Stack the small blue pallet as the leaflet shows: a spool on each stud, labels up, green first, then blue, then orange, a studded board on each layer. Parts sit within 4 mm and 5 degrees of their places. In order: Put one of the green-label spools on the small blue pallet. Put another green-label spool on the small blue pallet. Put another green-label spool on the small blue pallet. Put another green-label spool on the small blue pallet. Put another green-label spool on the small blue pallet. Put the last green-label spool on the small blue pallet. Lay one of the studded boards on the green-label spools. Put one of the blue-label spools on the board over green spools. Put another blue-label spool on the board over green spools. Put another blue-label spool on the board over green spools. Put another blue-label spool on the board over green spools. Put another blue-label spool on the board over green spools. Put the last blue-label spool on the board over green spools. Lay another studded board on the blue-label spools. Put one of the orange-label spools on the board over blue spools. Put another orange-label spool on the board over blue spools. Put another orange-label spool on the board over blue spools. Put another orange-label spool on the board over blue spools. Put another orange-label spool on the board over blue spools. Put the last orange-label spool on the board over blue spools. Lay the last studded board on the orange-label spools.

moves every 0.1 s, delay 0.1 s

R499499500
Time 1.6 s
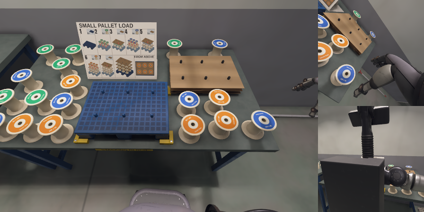C555 R614589318500600500506500600081t513490603i518589604m503590605r489590602e611580230

Rt500499500i500502500
Rt500493497i500508496m500505498r500502499
Rt500486493i500514492m500512494r500508496
Rt499483489i500519487m500516489r500512493
Rt500486488i500515489m500515488r500518488
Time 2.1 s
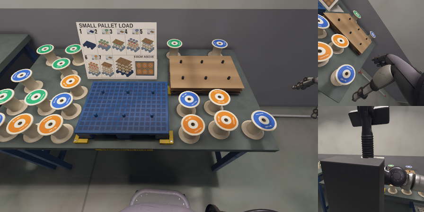C555 R614589318500600500506500600081t513480599i518597601m503597602r489595600e611580230

Rt500492492i500509491m500510491r500513490
Rr500508493
Rt500498498r500503497
hold
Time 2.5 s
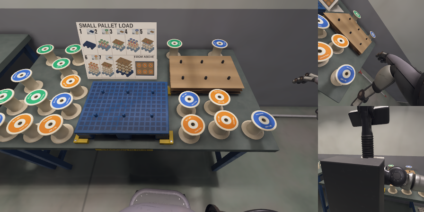C555 R614589318500600500506500600081t512470590i518609590m503610591r489610589e611580230

Rm500501500r500501499 B501502500
B504506500
B507513501
B511519502
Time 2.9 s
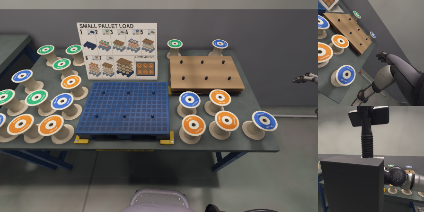C555 R613589319500600500506500600081t512469589i518610590m503611591r489611588e611580230

B515525502
B518531502
B521537502
B524542502
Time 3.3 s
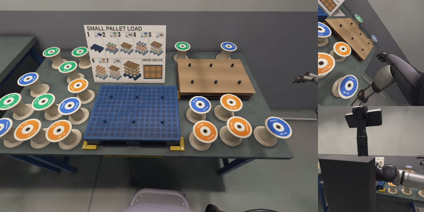C555 R613589319500600500506500600081t512469589i518610590m503611591r489611588e613580229

B527546503
B529550504
R499500501 B531553504
B533556503
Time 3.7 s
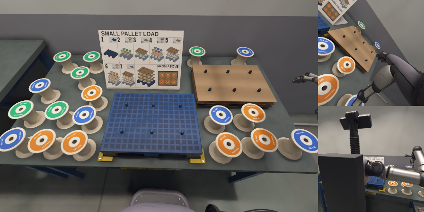C555 R613589319500600500506500600081t512469589i518610590m503611591r489611588e614580228

B534558503
B535560504
B535561504
B535562504
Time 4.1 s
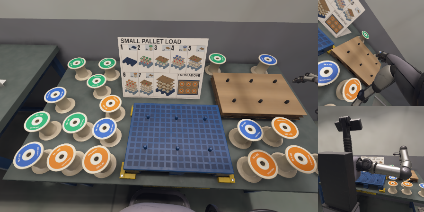C555 R613589319500600500506500600081t512469589i518610590m503611591r489611588e611580230

B535561504
B535560504
B534558504
B532556504
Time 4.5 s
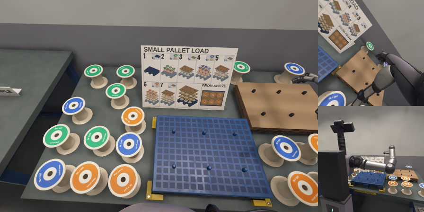C555 R614589318500600500506500600081t512469589i518610590m503611591r489611588e614580228

B530552504
B528549503
B526545503
B524540503
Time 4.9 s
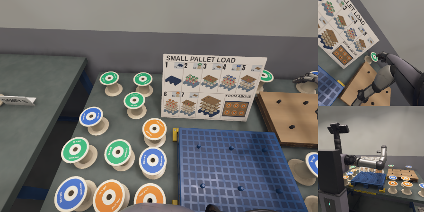C555 R614589318500600500506500600081t512469589i518610590m503611591r489611588e614580228

B521535502
B517530501
B513524501
B510517502
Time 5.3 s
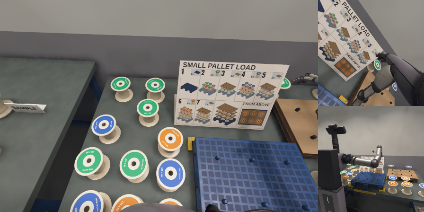C555 R614589318500600500506500600081t512469589i518610590m503611591r489611588e611580229

B507511501
B503505500
hold
hold
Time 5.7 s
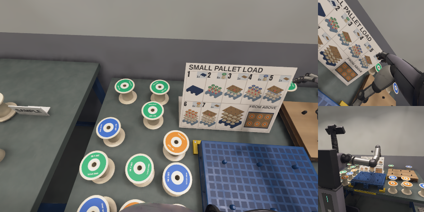C555 R614589318500600500506500600081t512469589i518610590m503611591r489611588e611580230

R492496503t500505505i500494506m500493506r500493506
R482493510t500511509i500488509m500487509r500488509
R470489517499501500500t500511509i500487509m500487509r500488509
R461485522499502500500t500508506i500486509m500487508r500488508
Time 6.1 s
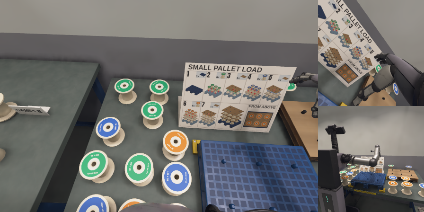C555 R610588320500600500506500600081t512475595i518602596m503602598r489603594e611579231

R453482527499503500500t500505503i500488507m500488506r500488506
R447482530499503500500i500487505m500488504r500488504
R444482532499503500500t500505502i500486503m500489502r500488502
R443483532499503500500t500507504m500489501r500489501
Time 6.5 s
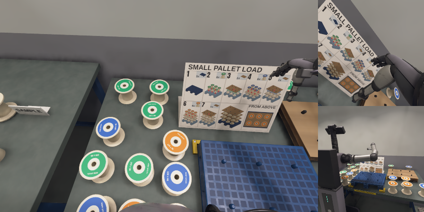C555 R593582330500600498509502600081t512482600i518586605m503587605r489588601e611566239

R443483532499504500500t500508504i500488500m500487500r500487500
R442484532499504500500t500512503i500491500m500489500r500489500
R442485533499504500500t500512502i500496500m500495500r500495500
R442487533499504500500t500510501i500498500m500497500r500497500e467464543
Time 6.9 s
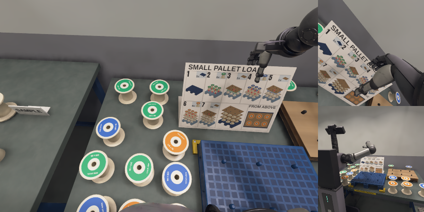C555 R573576341500600496514504599067t512494604i518572605m503573605r489573602e605547252

R442488533499504500500t500510500i500501500m500499500e463470543
R442490532499504500500t500507501i500494500m500496500e459475542
R442492532499504501500t500502500i500499500m500499500e455479541
R441493532499504501500t500502500e452484540
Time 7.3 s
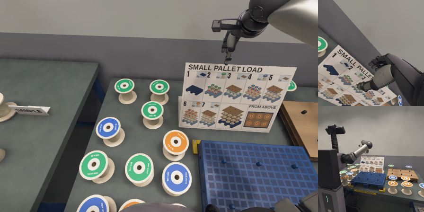C555 R553572353500600494519506598053t512505605i518570606m503570605r489572602e592535268

R441496533499504500500t501512499i500495499m500497499e449489539
R441499533499504500500t500501500i500501500m500501500e446495538
R442504533499504500500t500504500i500498500m500499500e444502536
R443509532500503500500t500497499i500503500m500502500e442509534
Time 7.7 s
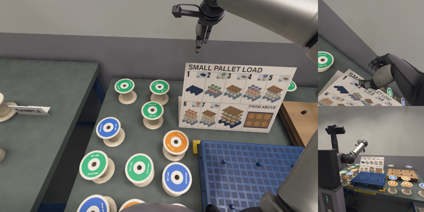C555 R534571363499600492524508597045t513511605i518568605m503569605r489572602e573530282

R444517531500503500500t500498500i500502500m500501500
R447524529500503500500
R454535525499503500500
R462546520500503500500
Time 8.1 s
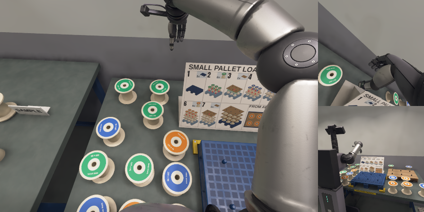C555 R512577376499600490528510595051t513507605i518571605m503571605r489572602e552535294

R475556513500502500500
R486561507e491528512
R495564503500501500500e501528510
R498564500
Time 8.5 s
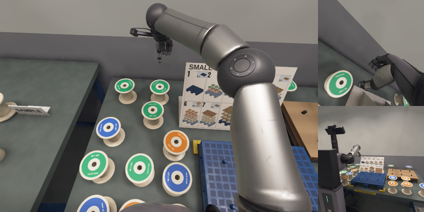C555 R504598380499599489531510595051t513507605i518571605m503571605r489572602e540545299

R499558499
R499550499
R500537499
R500526499
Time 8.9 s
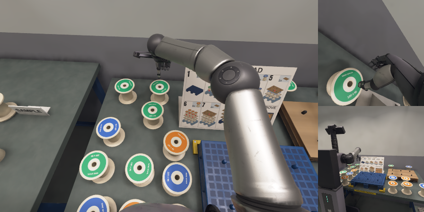C555 R503619381499599489531511594051t513507605i518571605m503571605r489572602e540554302

R500514499
hold
hold
hold
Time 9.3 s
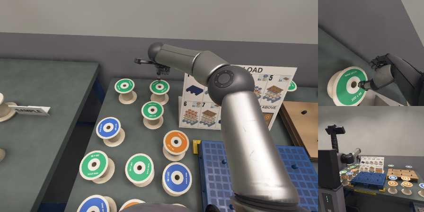C555 R504624381499599489531510594051t513507605i518571605m503571605r489572602e540558303

hold
hold
R499498499
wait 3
R500508498
R500518497501500501500
R500525497
R501525498e502514502
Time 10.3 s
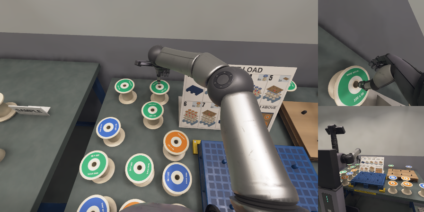C555 R504628380498599490531510594051t513507605i518571605m503571605r489572602e540558303

R500521498500500500500e501515502
R500516498e498512503
R499509499
hold
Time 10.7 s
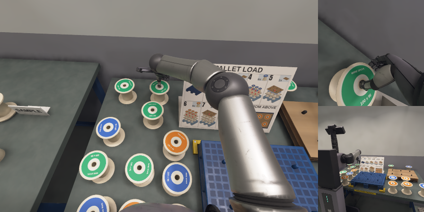C555 R504635380498599490531510594051t513507605i518571605m503571605r489572602e540563304

hold
hold
Rt500503499i500496500m500496500r500496500
Rt500504500i500495500m500495500r500495500
Rt500504500i500495500m500495500r500495500
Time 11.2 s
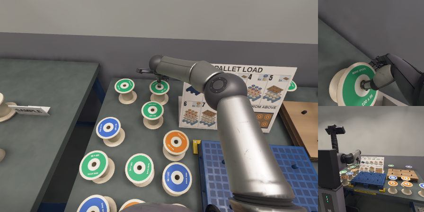C555 R504636380498599490531510594048t513509605i518569605m503569605r489570602e539564304

Rt500505500i500495500m500495500r500495500
Ri500495500m500495500r500495500
Rt500499500i500495500m500495500r500495500
Ri500495500m500495500r500495500
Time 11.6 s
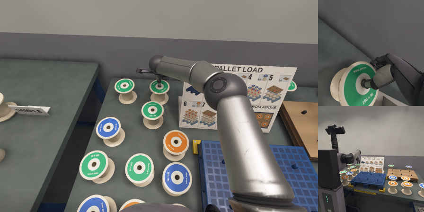C555 R504636380498599490531510594037t513513605i518563605m503563605r489563602e539564304

Ri500494500m500495500r500495500
Ri500495500m500495500r500495500
Ri500494500m500495500r500495500
Ri500496500m500495500r500495500
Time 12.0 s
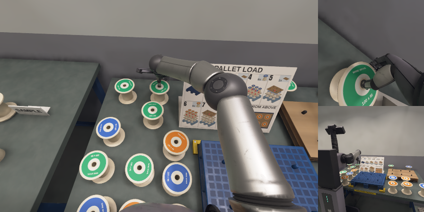C555 R504636380498599490531510594034t512511605i518557606m503557605r489558602e539564304

Ri500500499m500495500r500495500
Ri500501500m500495500r500495500
Ri500501500m500495500r500495500
Rm500495500r500495500
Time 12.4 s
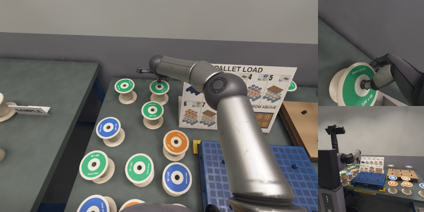C555 R504636380498599490531510594031t512510605i518556605m503551605r489552602e539564304

Rm500495500r500499500
Rt500505500i500498500m500500499
Rt500512499i500495499m500500499r500499500
Rt501517498i500493498m500498499r500498499
Rt501517497i500492497m500496498
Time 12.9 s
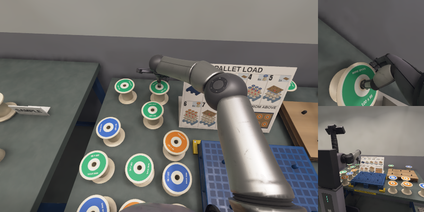C555 R504636380498599490531510594028t513511605i518555606m503549605r489550602e539564304

R500498499m500495498r501497499
R500491499t501517497i499492498m500494498
R500481499
R499467499r500499500
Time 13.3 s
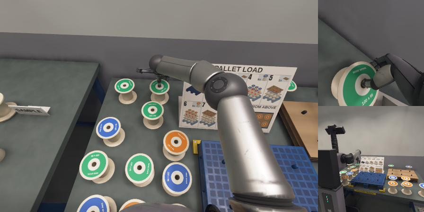C555 R504635380498599490531511594024t513514604i518553604m503547604r490548602e540563304

R499456499i500493499m501495499
R499444499
R500438499e505474494
R500435499e504476493
